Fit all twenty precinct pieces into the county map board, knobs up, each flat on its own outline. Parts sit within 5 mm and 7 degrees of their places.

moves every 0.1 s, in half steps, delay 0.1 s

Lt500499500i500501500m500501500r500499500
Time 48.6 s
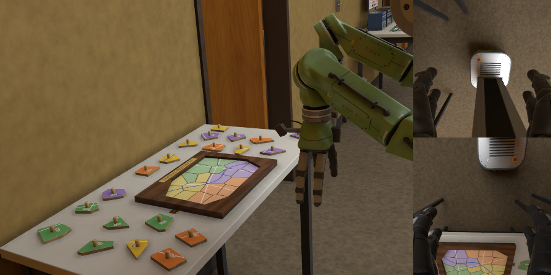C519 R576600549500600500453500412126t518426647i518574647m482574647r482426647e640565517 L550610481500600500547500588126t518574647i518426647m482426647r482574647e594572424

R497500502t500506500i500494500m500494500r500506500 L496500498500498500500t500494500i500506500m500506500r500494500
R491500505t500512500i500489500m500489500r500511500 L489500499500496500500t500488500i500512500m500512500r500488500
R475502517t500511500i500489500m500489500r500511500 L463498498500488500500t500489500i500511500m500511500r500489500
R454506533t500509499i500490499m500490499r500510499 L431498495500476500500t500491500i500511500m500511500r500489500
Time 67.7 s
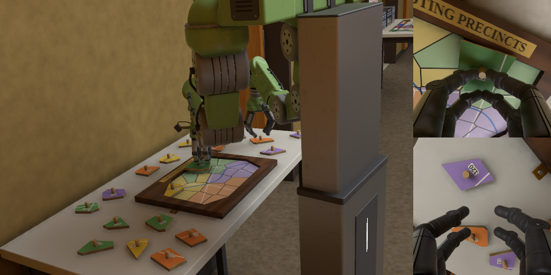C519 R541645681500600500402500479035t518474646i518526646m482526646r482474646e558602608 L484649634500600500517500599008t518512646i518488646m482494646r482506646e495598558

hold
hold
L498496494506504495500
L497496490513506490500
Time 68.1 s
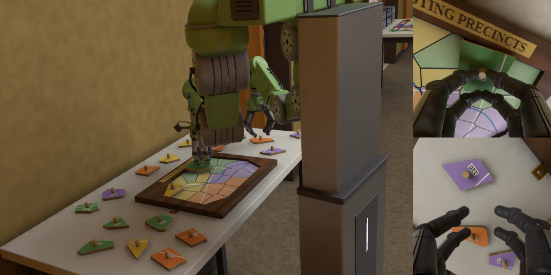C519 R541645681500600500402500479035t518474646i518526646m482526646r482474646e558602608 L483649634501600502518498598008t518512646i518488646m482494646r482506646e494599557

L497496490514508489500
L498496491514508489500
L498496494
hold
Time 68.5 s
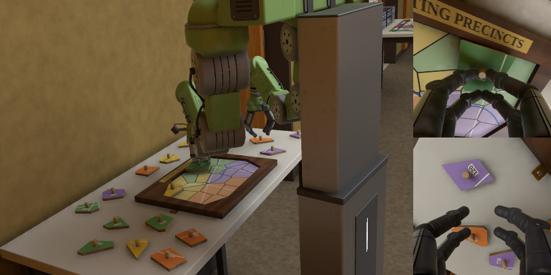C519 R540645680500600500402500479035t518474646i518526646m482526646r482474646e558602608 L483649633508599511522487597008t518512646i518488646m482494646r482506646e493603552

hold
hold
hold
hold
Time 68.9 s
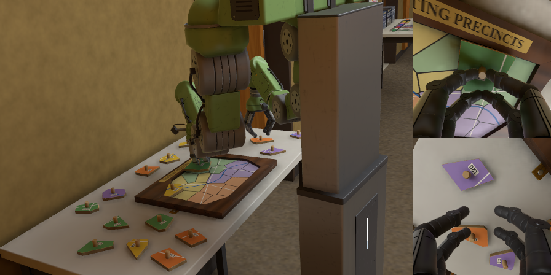C519 R541645681500600500402500479035t518474646i518526646m482526646r482474646e558602608 L483649633508599511522488597008t518512646i518488646m482494646r482506646e493603552

L502496499496502501500
L501494502490504503500
L500492503485504504500
L501494502485502504500
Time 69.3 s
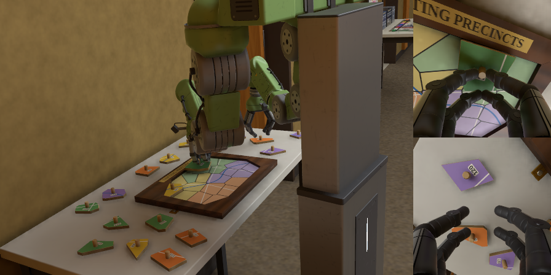C519 R540645680500600500402500479035t518474646i518526646m482526646r482474646e558602608 L483648634507600504524495597008t518512646i518488646m482494646r482506646e493599556

hold
hold
hold
L499496496
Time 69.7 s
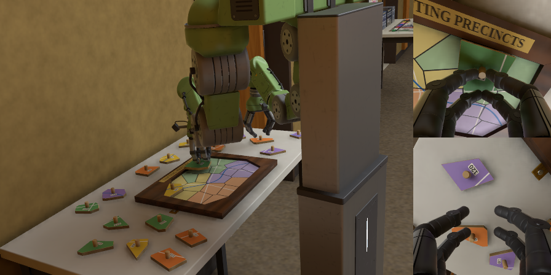C519 R540645681500600500402500479035t518474646i518526646m482526646r482474646e558602608 L483648634506600500525498597008t518512646i518488646m482494646r482506646e493597558

L500498497
L500502497
L500504497500502500500
L500508497
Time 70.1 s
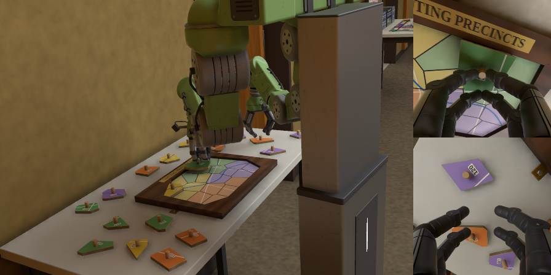C519 R541645681500600500402500479035t518474646i518526646m482526646r482474646e558602608 L483648634506600500525499597008t518512646i518488646m482494646r482506646e493597558

L500512497
L498512497
L498508497
L499504498
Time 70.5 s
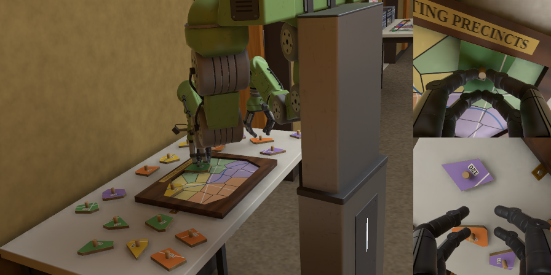C519 R540645681500600500402500479035t518474646i518526646m482526646r482474646e558602608 L483651634506600500525499597008t518512646i518488646m482494646r482506646e493598558

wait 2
Lt500496498i500507497m500506497r500494497
Lt500499499i500502499m500502499r500498499
R495498496 Lt500501500i500499500m500499500r500501500
R489498496 Lt500501500i500499500m500499500r500501500
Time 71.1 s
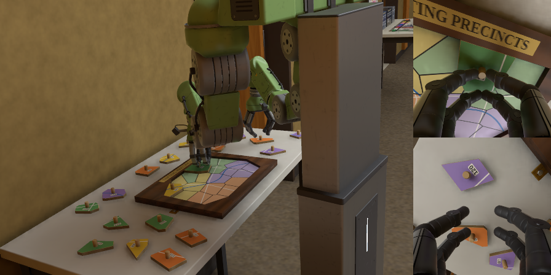C519 R540645680500600500402500479035t518474646i518526646m482526646r482474646e558602608 L483651634506600500525499597010t518512646i518487646m482493646r482507646e493598558

R477498493 Lt500502500i500498500m500498500r500502500
R460498488500498500500 L500498497t500502500i500498500m500498500r500502500
R447498483 L500490497t500506500i500494500m500493500r500507500
R437498483e480494500 L499482496t500511500i500489500m500485500r500515500e500498503
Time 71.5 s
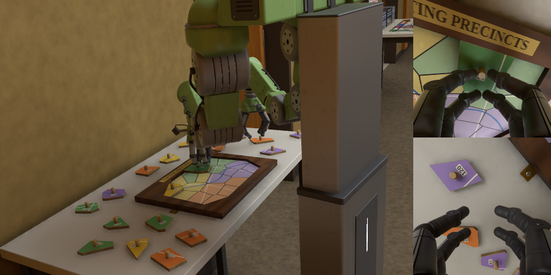C519 R532645678500600500402500478035t518474646i518526646m482526646r482474646e556602607 L483651634506600500525499597016t518516646i518484646m482490646r482510646e493598558

R431498483500498500500 L495474491500498500500t500511500i500489500m500484500r500516500
R430496481 L489470483498494501500t500506501i500494501
R431498480501498502500 L475476461498488501500m500494501r500506501
R433498481501498502500 L456484440498480501500
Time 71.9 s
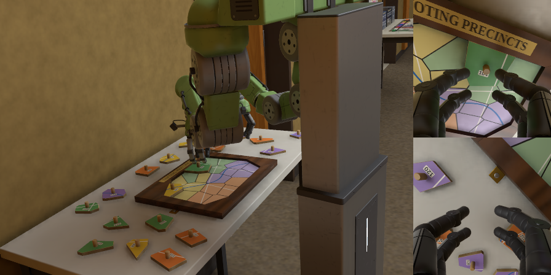C519 R517645675500600500403500477035t518474646i518526646m482526646r482474646e550601608 L480645630505600500520499598036t518526647i518474647m482475646r482525646e492598555

R431498480 L438492417498472501500
R430496481501498502500 L425496404498468501500
R430496481 L422500396496466501500
R431498480500498500500 L419500396496464501500
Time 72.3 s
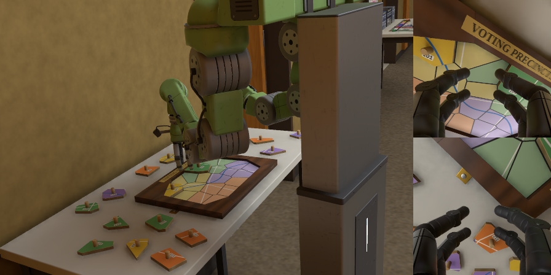C519 R501645671501600500403501476035t518474646i518526646m482526646r482474646e543601609 L465644610505600501497499600035t518526647i518474647m482474647r482526647e488604540

R433498481 L419500396497464502500
R432498484500498503500 L419502396497464502500
R431498483 L417502400497464502500
R431498480501498502500 L411500402495464504500
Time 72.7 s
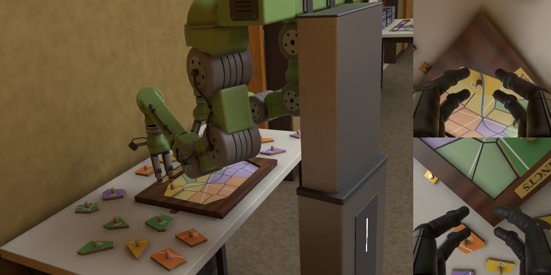C519 R486645667500600500403500474035t518474646i518526646m482526646r482474646e535600611 L447644587503600501470500595035t518526647i518474647m482474647r482526647e486606525

R433498481 L407500405497466502500
R431498483501498502500 L404500405497464502500
R431498483 L407500400497464502500
R431496483500498503500 L416500391497464502500
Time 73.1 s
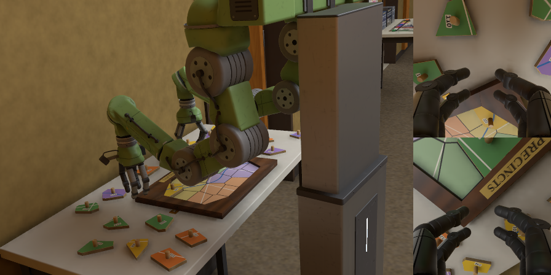C519 R470645663501600500404501473035t518474646i518526646m482526646r482474646e526597612 L427644566502600501446500584035t518526647i518474647m482474647r482526647e482606518

R433496481500496503500 L426500385497464502500
R435496482 L436500385497466502500
R445498484 L444500402498470504500
R456498489 L450500425500476503500
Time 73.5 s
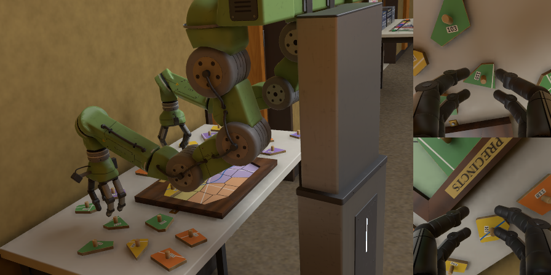C519 R456645659501600500404501472035t518474646i518526646m482526646r482474646e517593613 L413644542500600501426500568035t518526647i518474647m482474647r482526647e479606512

R474498492 L465500454498484501500
R489498496 L482498476
R498498501 L495498491498498501500
R503498500
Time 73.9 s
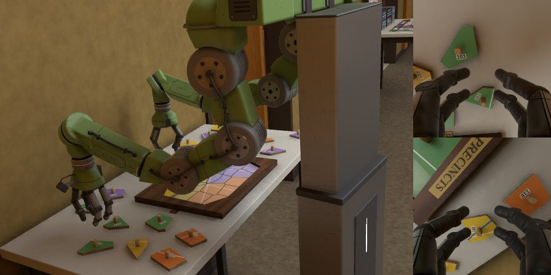C519 R451645658500600500404500472035t518474646i518526646m482526646r482474646e514591614 L408645536500600500421500562035t518526647i518474647m482474647r482526647e477606510

hold
hold
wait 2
R503500500 L503498500
R506500501 L504498502
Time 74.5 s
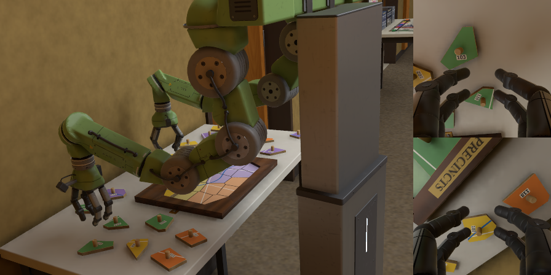C519 R451645658500600500404500472035t518474646i518526646m482526646r482474646e514591614 L408645536500600500421500562035t518526647i518474647m482474647r482526647e477606510

hold
hold
hold
B503502504
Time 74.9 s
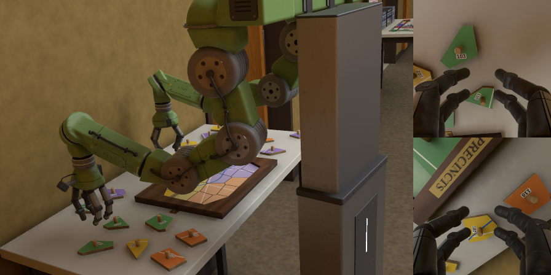C519 R452645658500600500404500472035t518474646i518526646m482526646r482474646e514592614 L408645536500600500421500562035t518526647i518474647m482474647r482526647e477606510

B511507516
B519513527
B520514527
B512508516
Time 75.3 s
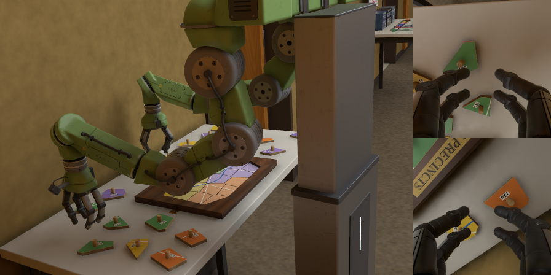C519 R436645653500600500406500466035t518474646i518526646m482526646r482474646e501591612 L400645528500600500418500557035t518526647i518474647m482474647r482526647e470606507

hold
hold
hold
hold
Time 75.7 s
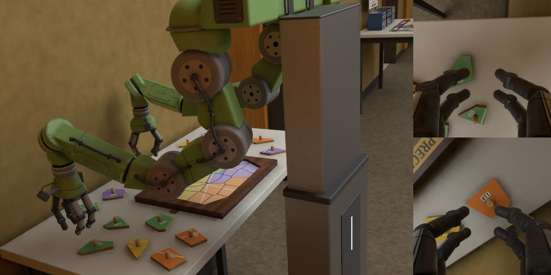C519 R434644652499600500406499465035t518474646i518526646m482526646r482474646e500592611 L400644526499600500417499556035t518526647i518474647m482474647r482526647e470606506

hold
hold
hold
hold
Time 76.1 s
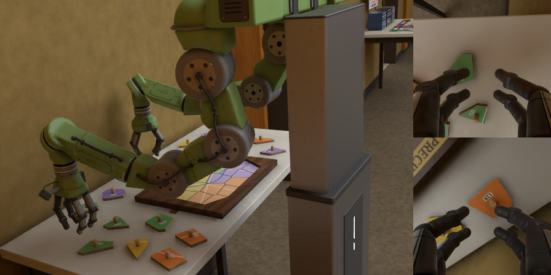C519 R433645652500600500406500465035t518474646i518526646m482526646r482474646e499591612 L398645527500600500417500556035t518526647i518474647m482474647r482526647e469606506

hold
R502500499t500501500i500499500m500499500r500501500
R490504497i500498500m500498500r500502500
R481512495t500505499i500493499m500493499r500507499
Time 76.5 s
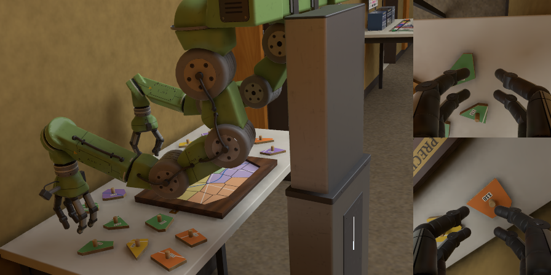C519 R433645652500600500406500465034t518475646i518525646m482525646r482475646e498591612 L399644526500600500417500556035t518526647i518474647m482474647r482526647e469606506

R478516494t500500501i500501500m500501500r500499500
R486514495t500504499i500496499m500496499r500504499
R498508497t500500501i500501501m500501501r500499501
R504504499
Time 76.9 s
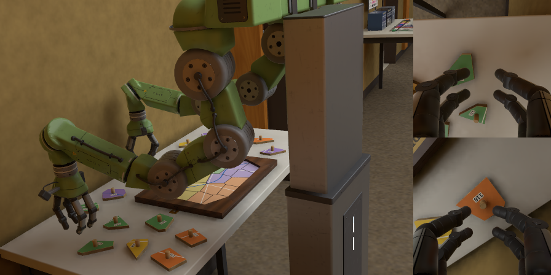C519 R429649651500600500406500465028t518478646i518522646m482522646r482478646e496590612 L398645526500600500417500556035t518526647i518474647m482474647r482526647e469606506

hold
Rt500499500
hold
hold
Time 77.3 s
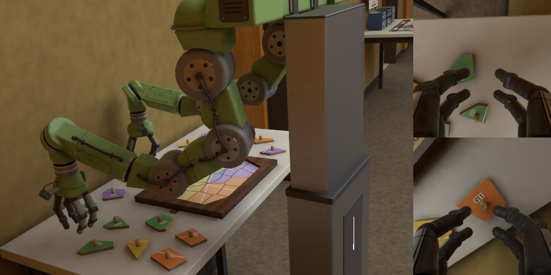C519 R429649651500600500406500465030t518477647i518523647m482523647r482477647e496591612 L399645526500600500417500556035t518526647i518474647m482474647r482526647e469606506

hold
R502508499t500506500i500494500m500495500r500505500
R502520499
R500526497t500506500i500494500m500495500r500505500
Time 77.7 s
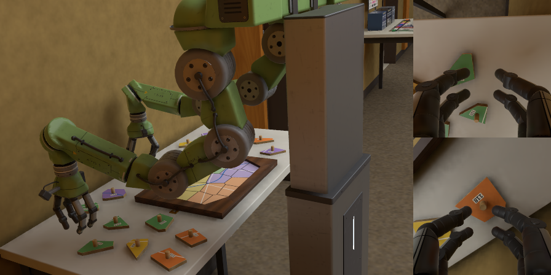C519 R429651651500600500406500465022t518481647i518519647m482520647r482480647e496591612 L399645526500600500417500556035t518526647i518474647m482474647r482526647e469606506

R502524499t500506500i500494500m500495500r500505500
R502518499t500506500i500494500m500495500r500505500
R503508500t500506500i500494500m500495500r500505500
Rt500506500i500494500m500495500r500505500
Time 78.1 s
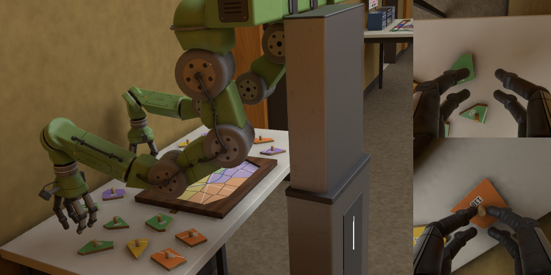C519 R429656651500600500406500465010t518488647i518514647m482514647r482486647e496592612 L399645526500600500417500556035t518526647i518474647m482474647r482526647e469606506

Rt500501500i500499500m500495500r500505500
Rt500500499i500499499m500495500r500505500
Rm500494500r500506500
Rm500494500r500506500
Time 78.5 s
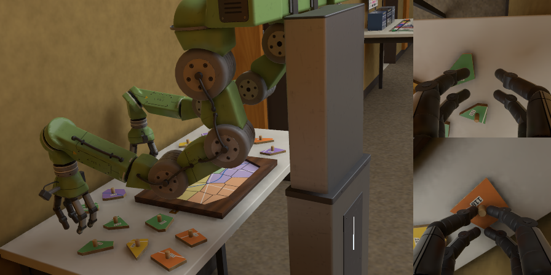C519 R429656651500600500406500465010t518488647i518514647m482509647r482491647e496592612 L399645526500600500417500556035t518526647i518474647m482474647r482526647e469606506

Rt500504498i500495498m500497498r500503498
Rt500508497i500490496m500494496r500506496
Rt500509497i500488495m500492495r500508495
hold
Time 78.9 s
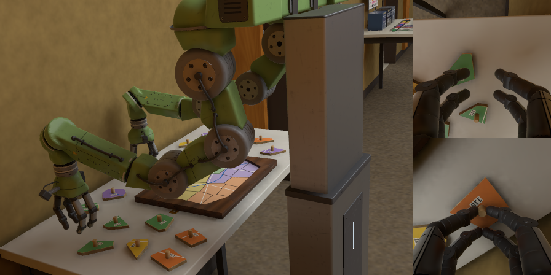C519 R429656651500600500406500465007t518489646i518513647m482506646r482494646e496592612 L399645526500600500417500556035t518526647i518474647m482474647r482526647e469606506

R502494499
R502484499t500507497i500488496
R503464498
R504448495
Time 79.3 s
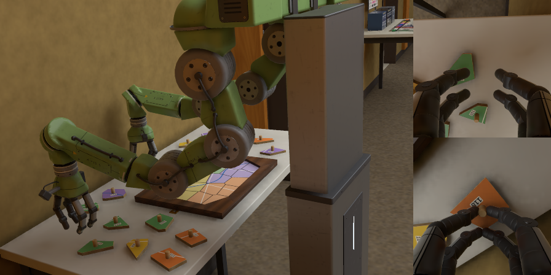C519 R429652650500600500406500465007t518489647i518513647m482506645r482494645e496591612 L399645527500600500417500556035t518526647i518474647m482474647r482526647e469606506

R508442478500496500500
R514448456500492500500
R520470424499488498500
R525488395499484498500
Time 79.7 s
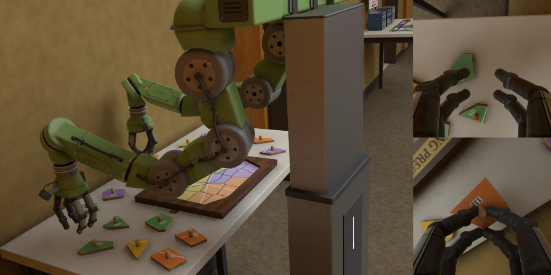C519 R431642641499600500409499460007t518489647i518513647m482506645r482494645e500593606 L399645527500600500417500556035t518526647i518474647m482474647r482526647e469606506

R531496377499480498500
R532500369499480498500
R533502366499480498500
R534502365498478497500
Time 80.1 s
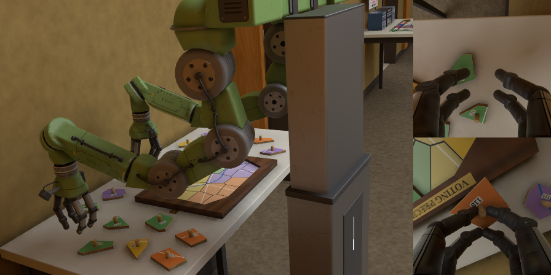C519 R438641613499600501415499447007t518489647i518513647m482506645r482494645e510601591 L399645526500600500417500556035t518526647i518474647m482474647r482526647e469606506

R534500367498478497500
R532500372499480498500
R530502388499482498500
R523502409499486498500
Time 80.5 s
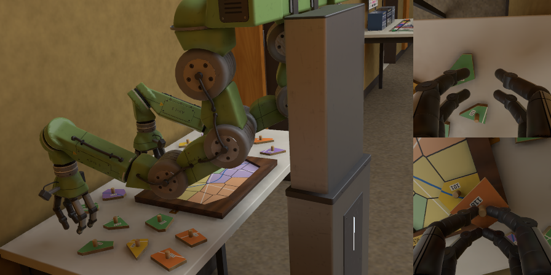C519 R445641586499600501425500434007t518489647i518513647m482506645r482494645e519604581 L399645526500600500417500556035t518526647i518474647m482474647r482526647e469606506

R516500442499490498500
R509500473
R505500491
hold
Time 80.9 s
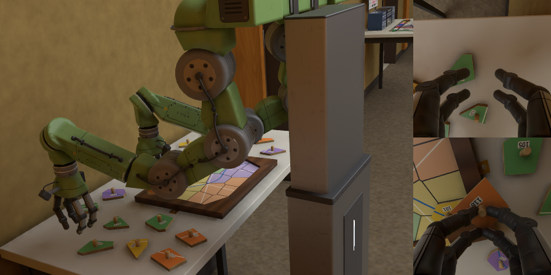C519 R447641578500600500427500431007t518489647i518513647m482506645r482494645e521604578 L399645526500600500417500556035t518526647i518474647m482474647r482526647e469606506

R503498500497500500500
hold
hold
B500500499
B497497492
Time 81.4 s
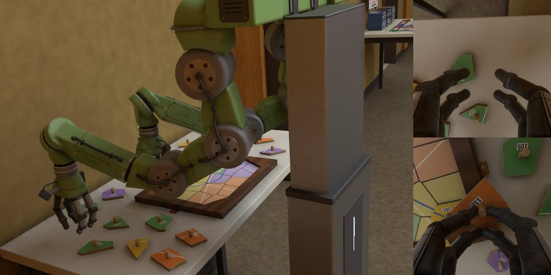C519 R447641578500600499427499431007t518489647i518513647m482506645r482494645e521604578 L399645526500600500417500556035t518526647i518474647m482474647r482526647e469606506

B490493478
R506498501 B483488462
B477484448
B472481439
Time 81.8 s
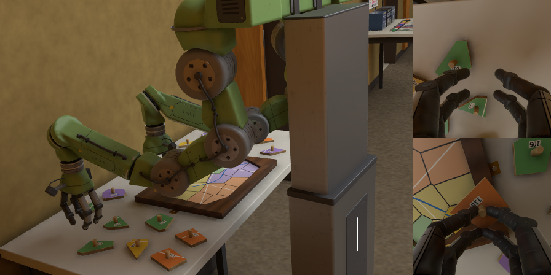C519 R458642585500600499422500438007t518489647i518513647m482506645r482494645e535604580 L405645538500600500422500563035t518526647i518474647m482474647r482526647e476606514

B469480433
B469480432
B470481434
B473482440
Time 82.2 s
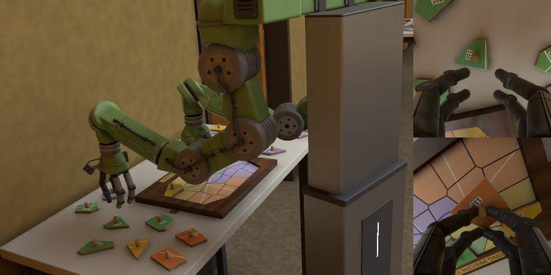C519 R488641600499600499411499455007t518489647i518513647m482506645r482494645e561604579 L427644564500600500437500577035t518526647i518474647m482474647r482526647e490606526

R499500498502500499500 B478485451
B484489465
B491494480
hold
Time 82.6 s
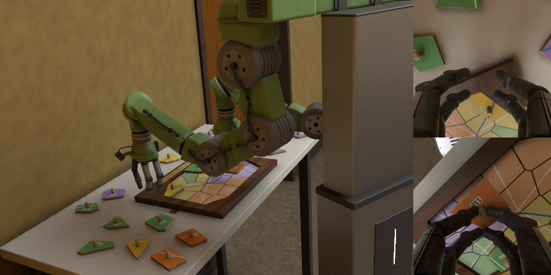C519 R510641605500600500406500467007t518489647i518513647m482506645r482494645e576604576 L444644578500600500447500585035t518526647i518474647m482474647r482526647e499606531

hold
hold
hold
L506496498
